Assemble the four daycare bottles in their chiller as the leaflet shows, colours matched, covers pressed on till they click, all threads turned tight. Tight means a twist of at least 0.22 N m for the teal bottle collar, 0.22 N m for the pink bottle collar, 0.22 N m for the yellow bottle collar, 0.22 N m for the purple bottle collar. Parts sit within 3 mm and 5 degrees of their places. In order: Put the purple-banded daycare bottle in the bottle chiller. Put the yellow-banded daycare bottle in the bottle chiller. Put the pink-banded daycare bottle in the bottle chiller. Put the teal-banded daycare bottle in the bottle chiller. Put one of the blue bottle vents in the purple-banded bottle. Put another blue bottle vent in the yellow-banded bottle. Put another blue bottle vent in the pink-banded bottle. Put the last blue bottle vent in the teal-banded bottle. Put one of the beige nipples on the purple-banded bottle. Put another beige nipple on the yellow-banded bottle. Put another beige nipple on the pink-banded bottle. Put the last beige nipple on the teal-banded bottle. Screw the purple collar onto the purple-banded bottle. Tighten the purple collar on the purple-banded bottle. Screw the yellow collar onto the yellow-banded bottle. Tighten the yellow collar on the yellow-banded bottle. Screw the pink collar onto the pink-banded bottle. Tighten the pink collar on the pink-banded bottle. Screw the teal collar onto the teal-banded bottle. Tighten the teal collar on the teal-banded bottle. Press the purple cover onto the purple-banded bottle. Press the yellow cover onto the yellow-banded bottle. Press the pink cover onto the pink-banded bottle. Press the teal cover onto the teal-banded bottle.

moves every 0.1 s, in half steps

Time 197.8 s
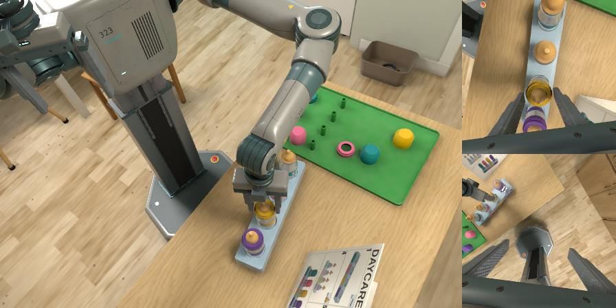C556 R404618368500600500401500484128e333571328 L491719349500600500598500482062e532635423

L500498504500454500500
L501498502500408500500e500502500
L501498502500372500500
L501498502500354500500
L499498503500348500500
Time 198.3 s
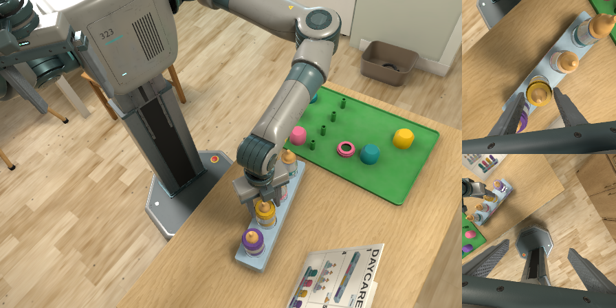C556 R404618368500600500401500484128e333572328 L491719349500600500588500547062e532636423

L500498504500346500500
L500498504500344500500e498510501
L500498504500344500500
L501498502499344498500
L501500502499346498500
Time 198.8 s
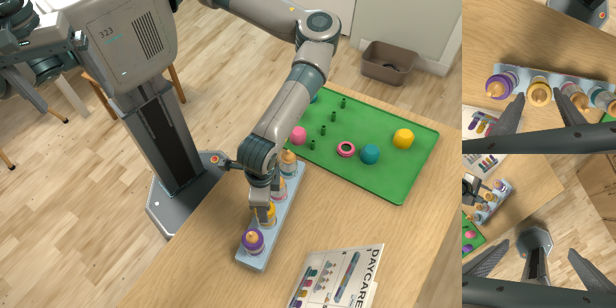C556 R404618369500600500401500484128e333571328 L491719349500600500503500600062e532638423

L501500502500346500500e497512499
L500498504500346500500
L500498504500344500500
L500498504500344500500
L499498503500344500500e498512501
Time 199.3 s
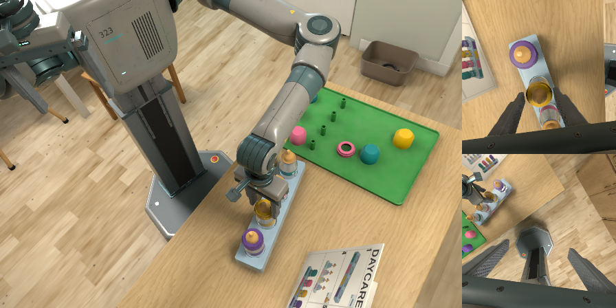C556 R404618368500600500401500484128e333571328 L491719350500600500415500553062e532641424

L501498502500346500500
L499498503500346500500
L499498503500346500500
L500498504500344500500e495520498
L500498504500344500500
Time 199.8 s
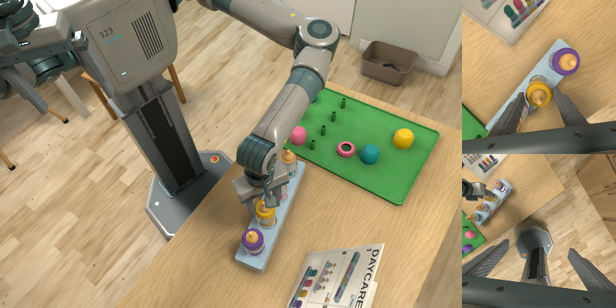C556 R404617368500600500401500484128e333571328 L491719350500600500412500453062e531644424

L502498504500344500500e499512503
L499500503500352500500
L502498504500392500500
L499498503500438500500
hold
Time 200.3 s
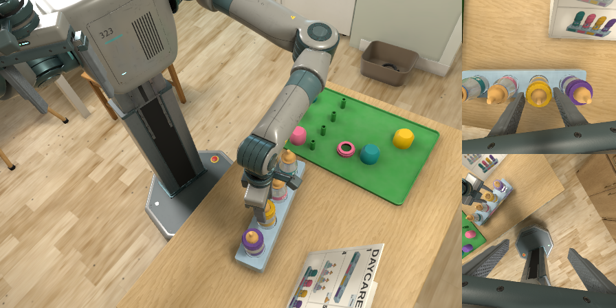C556 R404618368500600500401500484128e333571328 L491719350500600500470500405062e531646424

hold
hold
hold
L501498502500500500460
L501498502500500500460
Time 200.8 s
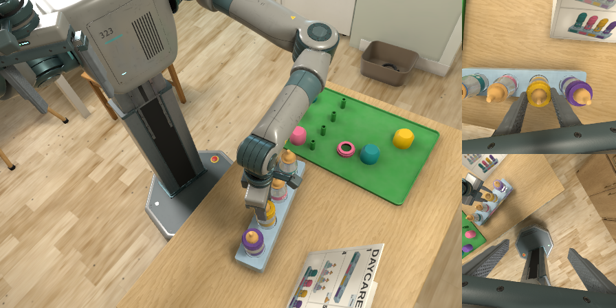C556 R404618368500600500401500484128e333571328 L491719349500600500471500404050e531646424

L501498502500500500460
L500498504497500499490
L500500504497500499490
L500502504500500500490
L502506504500508500500
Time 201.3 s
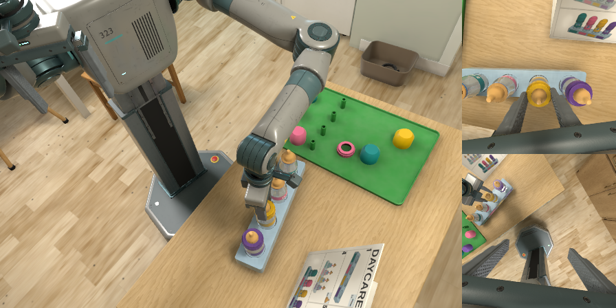C556 R404617369500600500401500484128e333571328 L491719349500600500471500404050e531646425

L501508502500546500500
L500508504500592500500
L500508504500628500500
L500508504500646500500e500486496
L502508504500654500500e500484496
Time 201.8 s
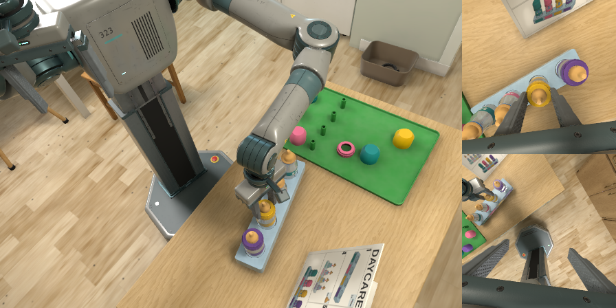C556 R404618369500600500401500484128e333571328 L491719349500600500419500442050e531645424

L500508504500656500500e499484494
L500508504500656500500e496490493
L500508504500656500500e496492493
L500508504500656500500e497492495
L500508504500658500500e497492495
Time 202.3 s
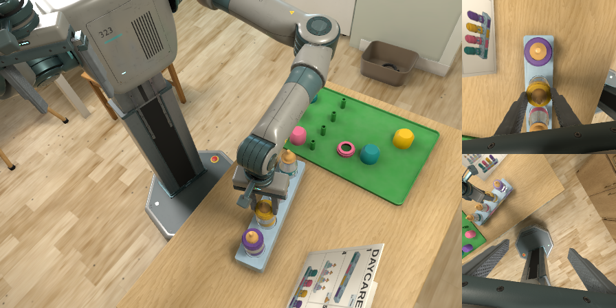C556 R404618369500600500401500484128e333571328 L491719349500600500409500541050e531641424

L500508504500658500500e497492495
L500508504500658500500e497492495
L500508504500656500500e497494495
L500508504500656500500e497494495
L500508504500656500500e498494496
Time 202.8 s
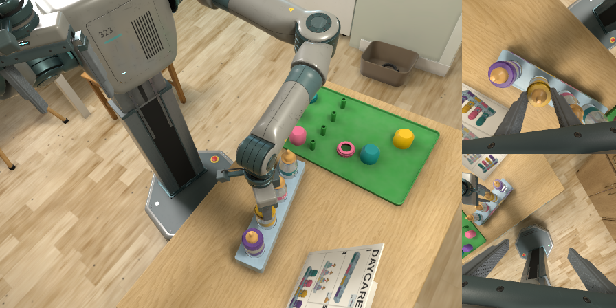C556 R404618369500600500401500484128e333571328 L491719349500600500490500600050e531639423

L500508504500656500500e498494496
L500508504500656500500e498494496
L502508504500656500500e498496496
L502508504500658500500e499494498
L502506504500650500500
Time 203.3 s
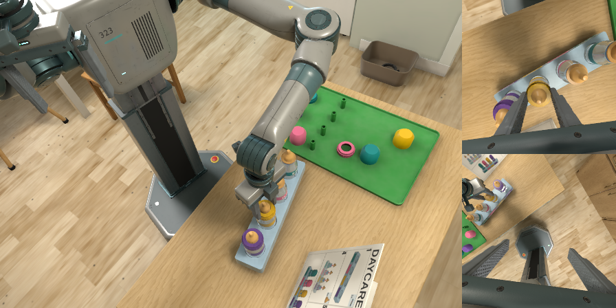C556 R404617369500600500401500484128e333571328 L491720350500600500581500558050e532636423

L499502503500610500500
L499498503500564500512
L499498503500528500500
hold
L500496504
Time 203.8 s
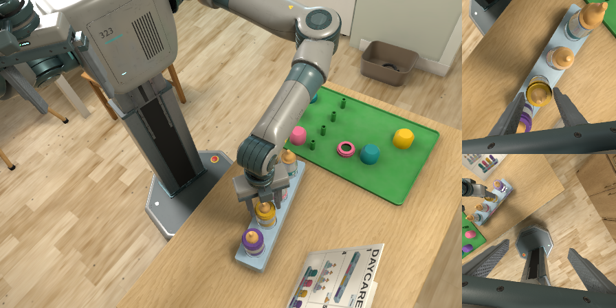C556 R404618368500600500401500484128e333571328 L491720349500600500597500524062e531636423

L500496504500494500500
L500498504500454500500
L499498503500408500500
L501500502500370500500e496512497
L501498502500354500500
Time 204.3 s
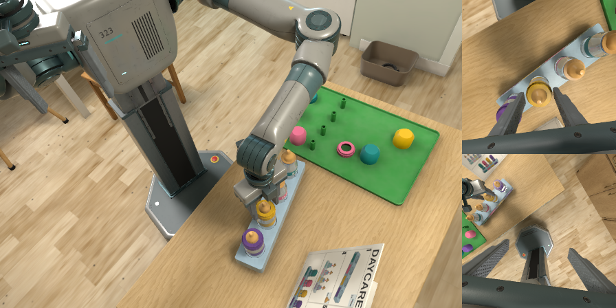C556 R404618368500600500401500484128e333571328 L491720349500600500576500565062e532637423

L502498504500348500500
L500498504500346500500e497510499
L500498504500344500500
L499498503499344498500
L499500503499344498500e496512497
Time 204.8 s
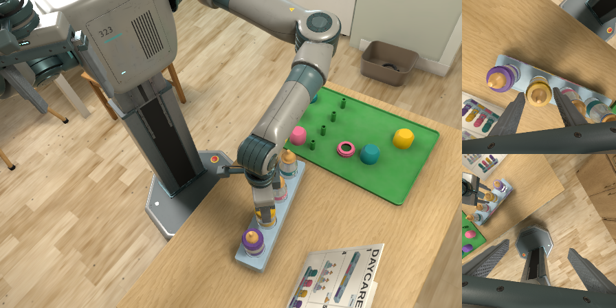C556 R404618369500600500401500484128e333571328 L491719349500600500482500598062e532639423

L499500503500346500500
L500498504500346500500
L502498504500346500500e497514499
L502498504500344500500
L501498502500344500500e497510499
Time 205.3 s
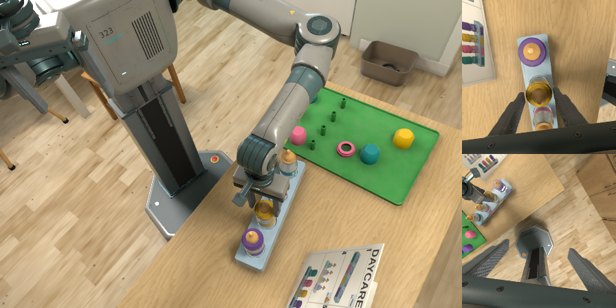C556 R404618368500600500401500484128e333571328 L491720349500600500406500534062e532641424

L499498503500344500500
L499498503500346500500
L499498503500346500500
L499498503500346500500e496518502
L500498504500344500500
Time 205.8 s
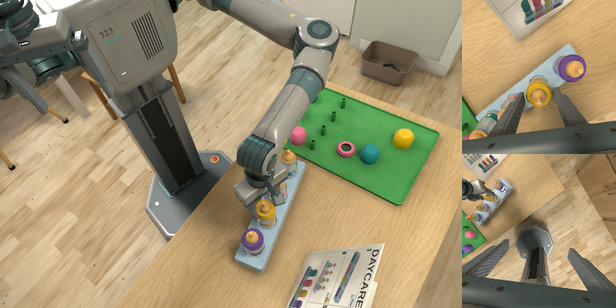C556 R404617368500600500401500484128e333571328 L491720349500600500423500436062e531644424

L500498504500352500500
L500500504500390500500
hold
L501498502
hold
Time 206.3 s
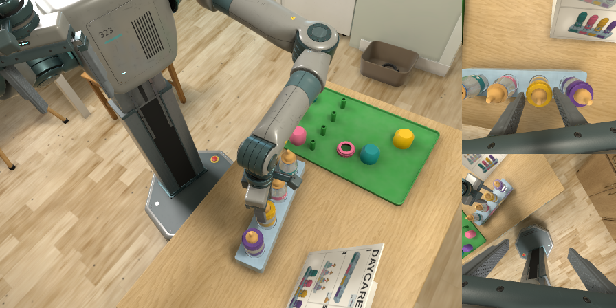C556 R404618368500600500401500484128e333571328 L491720350500600500471500404062e531647425

hold
hold
L500498504499500498460
L500498504499500498460
L500498504500500500460
L501498502498500501490e501492497
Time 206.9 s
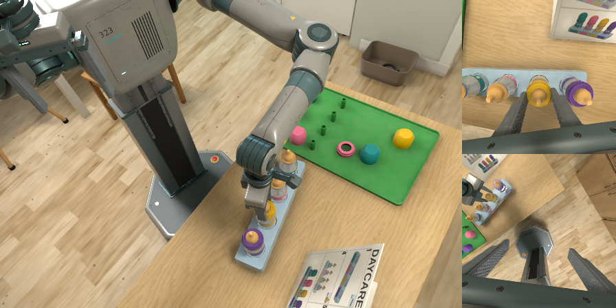C556 R404618368500600500401500484128e333571328 L491720350501600500472500404050e531647424

L501498502498502501490e501492497
L501502502498516501490e498498496
L499506503500538500500
L499508503500576500500
L499510503500612500500
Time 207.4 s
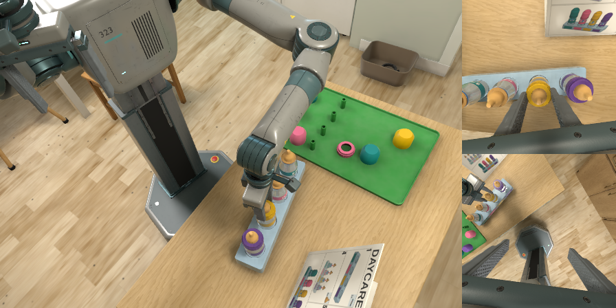C556 R404617369500600500401500484128e333571328 L491720349500600500457500410050e531645424

L502510504500638500500e501490497
L500510504500650500500e500488496
L500512504500654500500e500488496
L500512504500656500500e502488499
L500512504501656502500
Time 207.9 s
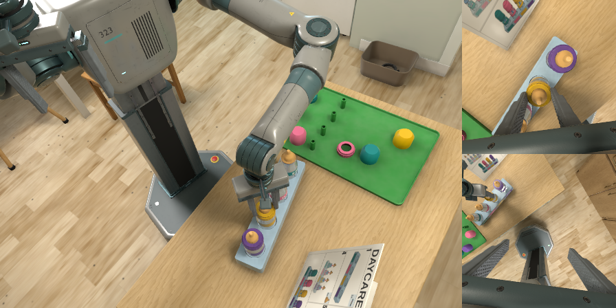C556 R404618369500600500401500484128e333571328 L491720349501600500401501484050e531642424

L500514504501656502500
L500514504501656502500
L500514504501656502500e499494498
L500516504500658500500e497494495
L500516504502658499500e498492496
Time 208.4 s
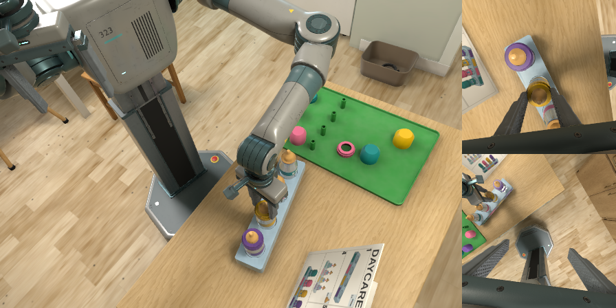C556 R404617369500600500401500484128e333571328 L491720349500600499437500578050e532640423

L500516504502656499500e495500494
L500518504502656499500e495500496
L500518504500656500500e495502496
L500518504500656500500e498498496
L500520504500656500500e499502498
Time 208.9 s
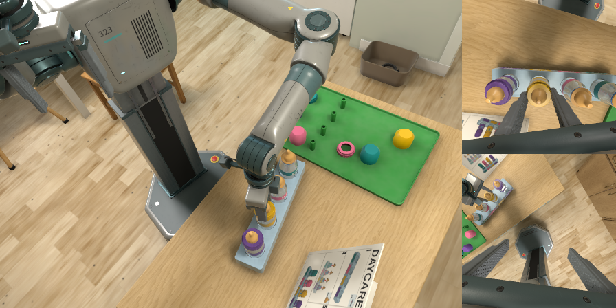C556 R404617369500600500401500484128e333571328 L491720349500600499536500593050e531637423

L500520504502658499500e495504494
L500520504502658499500e495504496
L500522504502652499500e496502497
L500526504500626500500
L500532504501596502500
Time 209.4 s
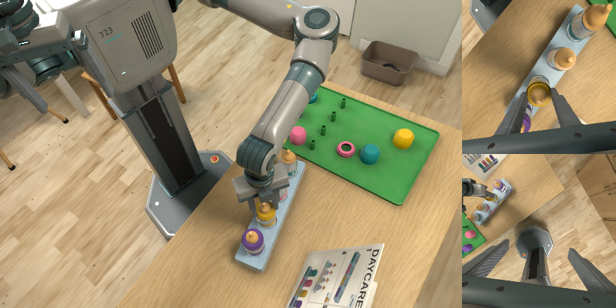C556 R404617369500600500401500484128e333571328 L491720349501600499598500519050e531635422

L500536504501574502500
L501538506503562501500
L500538504500558500500
L500538504500554500500
L500538504500540500500
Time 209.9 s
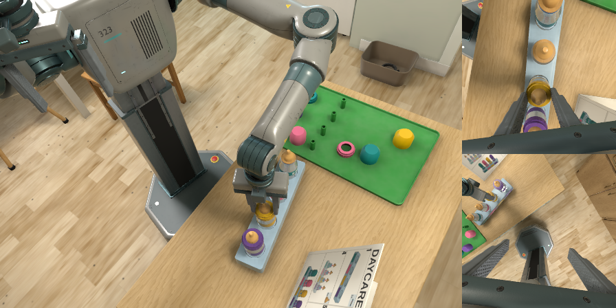C556 R404617369500600500401500484128e333571328 L491720349500600500597500476050e531635422

hold
hold
hold
hold
L500526504
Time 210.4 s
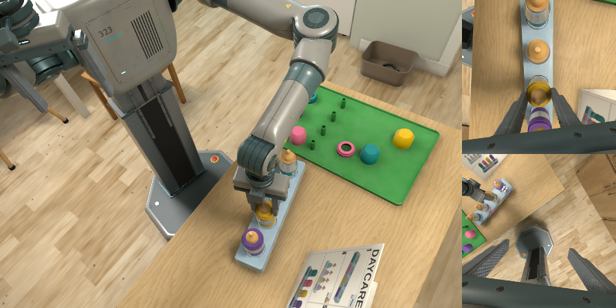C556 R404617369500600500401500484128e333571328 L491720349500600499594500467050e531636422

L500516504500504500500
L500506504
L500498504
L500496504
L500496504500502500512
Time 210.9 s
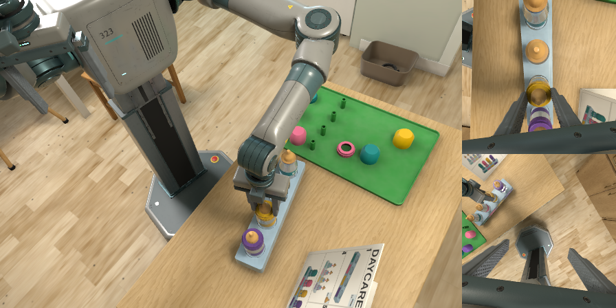C556 R404618368500600500401500484128e333571328 L491720349500600500594500465050e531635422

hold
hold
hold
L499494503
L499476503500496500500e497484495
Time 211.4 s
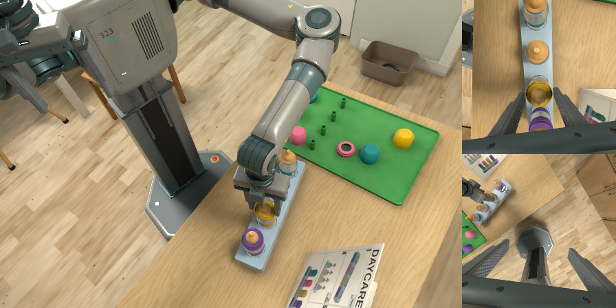C556 R404617368500600500401500484128e333571328 L491720349500600500594500465062e532635423

L499454503500492500500e502468499
L505434506500478500500
L513426511500464500500
L528432519500454500500
L544444529500448500500
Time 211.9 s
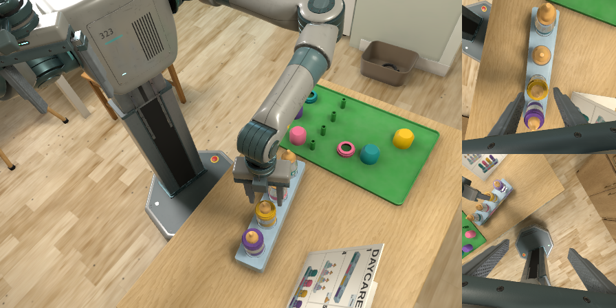C556 R404617368500600500401500484128e333571328 L493708351500600500599500483062e533628424

L560466536500448500500
L567486542500448500500
L571504544500448500500
L572516543500446500500e536504551
L571522544500446500500
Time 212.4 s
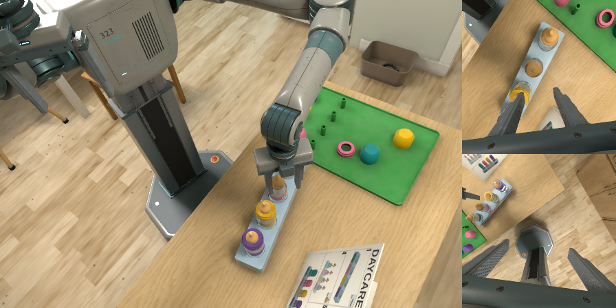C556 R404617369500600500401500484128e333571328 L506707358500600500598500519062e541626434

L570524542500446500500
L569524545500448500500
L569526545500448500500
L568526548500448500500
L566526549500446500493
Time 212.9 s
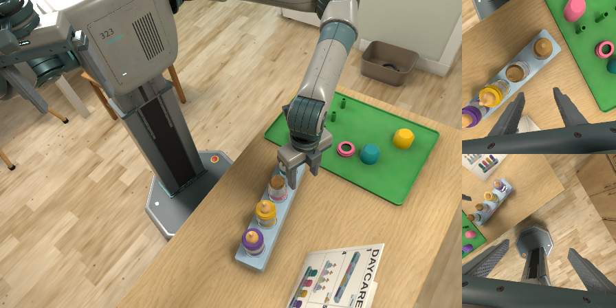C556 R404617369500600500401500484128e333571328 L520712366500600500585500553062e547628445

L566524549500446500500
L565526550500446500500
L563526551500448500500e520510551
L561526552500448500500
L560524554500448500500
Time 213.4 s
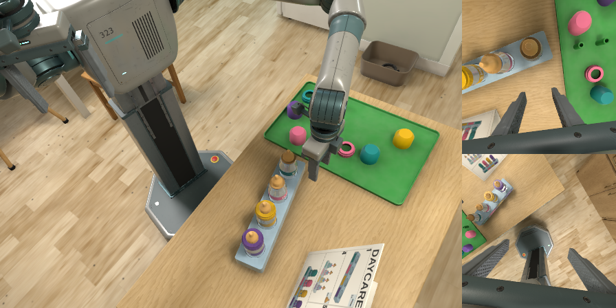C556 R404617369500600500401500484128e333571328 L532717376500600500561500579055e551631456

L558526558500448500500
L556526559500446500500
L553526562500446500500
L551524563501446497500
L550524564501448497500
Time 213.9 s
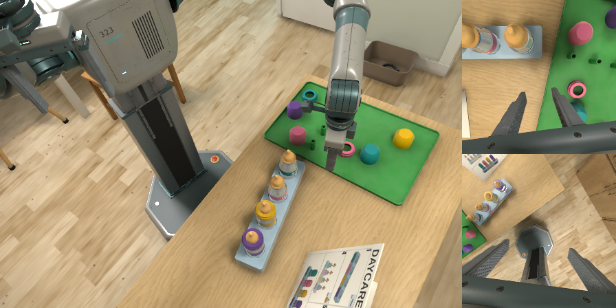C556 R404617369500600500401500484128e333571328 L543722387500600500529500596055e555634468

L548524565502448499500
L546526566500448500500e509510556
L546526566500448500500e508508559
L546528566500448500500e507510555
L548530570500450500500e506510558
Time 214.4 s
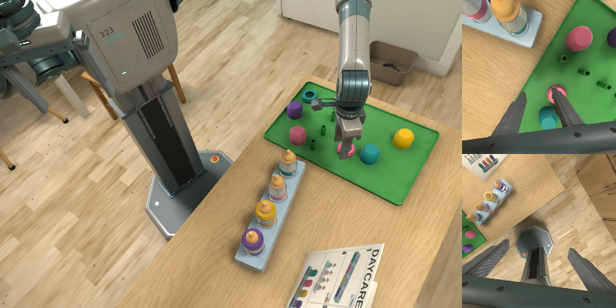C556 R404617369500600500401500484128e333571328 L553728400500600500493500600055e557636481

L551534571500456500500
L549538567500470500500
L542538559
L528528540
L515516524
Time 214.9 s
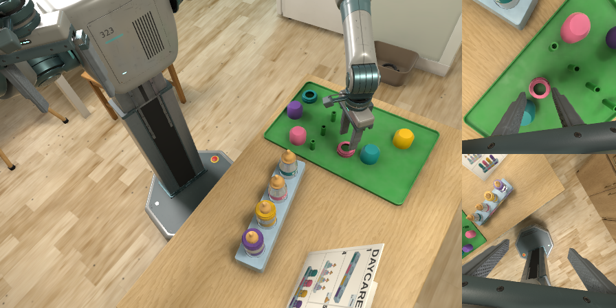C556 R404617369500600500401500484128e333571328 L561735411500600500477500597055e557638491

hold
hold
hold
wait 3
L497496499
L496496497
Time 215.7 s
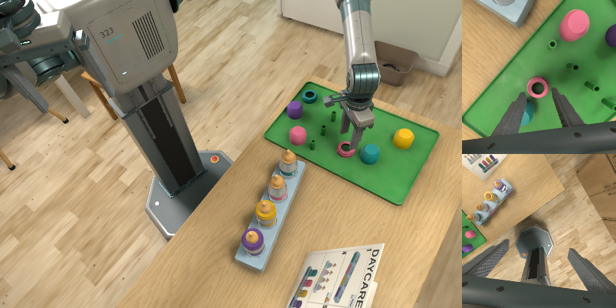C556 R404617369500600500401500484128e333571328 L561735412500600500477500597055e557638492

hold
hold
hold
hold
L498516501
L496532500500498500500
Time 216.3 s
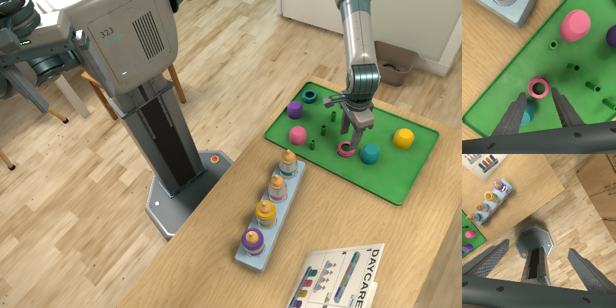C556 R404617369500600500401500484128e333571328 L561736411500600500477500597055e557639492

L496550500
L497554499
L498550501
L498538501499500498500
L496524502
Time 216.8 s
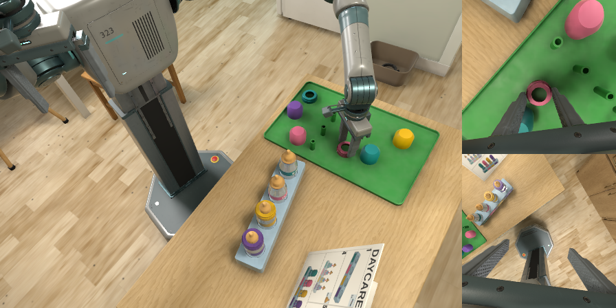C556 R404617369500600500401500484128e333571328 L561746411500600500476500597055e556644489

hold
hold
L498500501500500500460
L498500501500500500460
L498502501500500500460
L498500501500500500490
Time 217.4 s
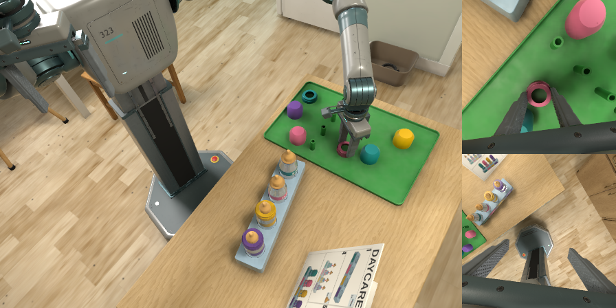C556 R404617369500600500401500484128e333571328 L561746411500600500476500597050e556644489

L498500501500500500490
L498500501500500500490
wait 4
L498486501497494499500
L497470499497486499500e503482505
L496450497497472499500
L493436495500462500500
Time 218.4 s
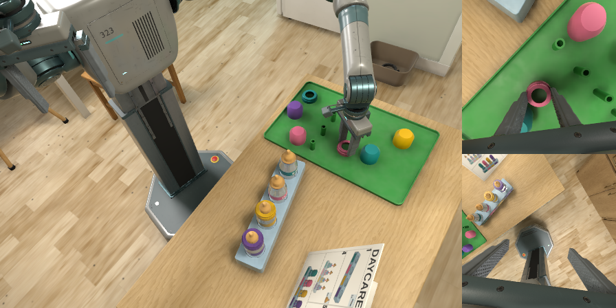C556 R404617369500600500401500484128e333571328 L561743411500600499471501596050e557642490

L488430490501454502500
L483430484501450502500
L479432477500448500500
L474438473502448499500
L470442468500450500500
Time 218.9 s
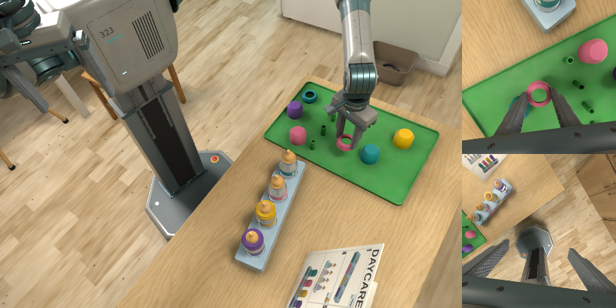C556 R404617369500600500401500484128e333571328 L558730408500600499441501581050e557637490

L465446464500450500500
L462452459500450500500e499480460
L459456456500448500500
L458462454501448502500
L457466453501448502500
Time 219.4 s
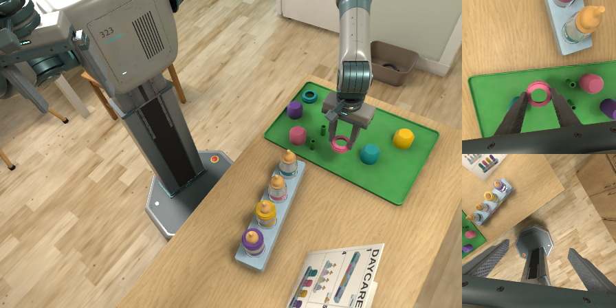C556 R404617369500600500401500484128e333571328 L551721400500600500417500556050e557634483

L456470451500450500500
L453474450500450500500
L452474451500450500500
L450476452500448500500
L447476455500448500500
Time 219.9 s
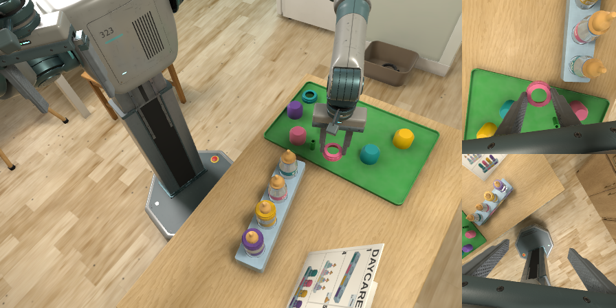C556 R404617369500600500401500484128e333571328 L543716390500600500403500524050e556633473

L446476458500448500500
L443476460500450500500e487488446
L442476463498450501500e487490450
L439476466500450500500
L439476469500448500500
